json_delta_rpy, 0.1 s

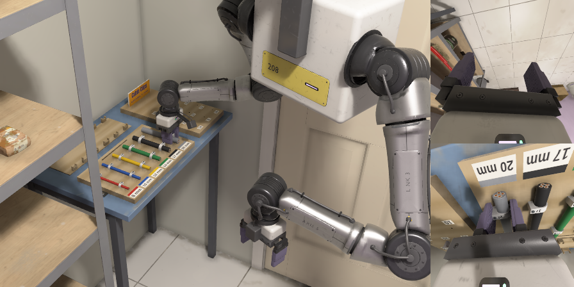R 63 -536 832, 0 0 -100, 94 34 0, 29. L 275 111 932, 0 0 -100, 0 100 0, 94. Base. Camera 1010 742 1903, -55 -61 -57, -75 66 2

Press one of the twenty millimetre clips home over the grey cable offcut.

{"right": {"grip": 0.46}}
